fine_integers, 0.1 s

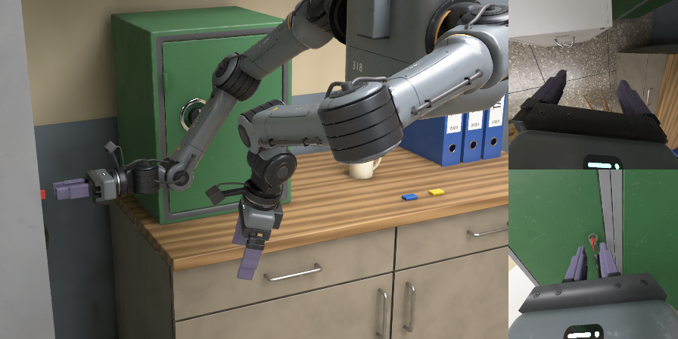R 603 -537 1011, 100 0 0, 0 -100 0, 26. L 372 1 1024, 15 -28 -95, -32 -92 22, 94. Base. Camera 915 1234 1647, -40 -86 -32, -91 42 -1
60290,-53658,101105,-22213,-39,-22201,2613,37239,68,102370,28376,-4339,2805,9400,0,0,0

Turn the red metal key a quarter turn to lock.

60961,-53637,101106,-22225,-35,-22198,2613,37249,86,102374,28376,-4337,2803,9400,8,2,0
